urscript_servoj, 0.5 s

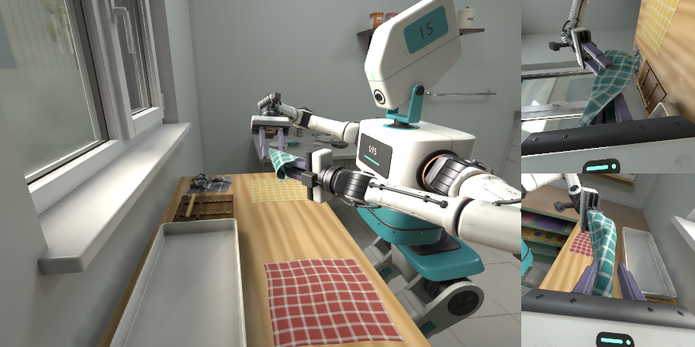R joints 99 50 -78 101 -46 60 -45, 455 -32 235, 3 85 -53, 100 1 8, 44. L joints 115 72 -115 138 159 8 31, 442 53 236, 54 -84 -4, -8 0 -100, 20. Torso joints 212. Base. Camera 561 803 485, -7 -94 -34, -100 8 -1
servoj([1.7347, 0.8745, -1.3539, 1.7617, -0.8000, 1.0441, -0.7772]) # right
rq_move(167) # right
servoj([2.0130, 1.2574, -2.0030, 2.4158, 2.7698, 0.1424, 0.5357]) # left
rq_move(214) # left
set_torso([0.212])
set_base([0.000, 0.000, 0.0000])

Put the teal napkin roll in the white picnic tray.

rq_move(183) # right
servoj([2.0116, 1.2577, -2.0017, 2.4160, 2.7686, 0.1424, 0.5367]) # left
rq_move(221) # left
set_base([0.000, 0.000, 0.0002])
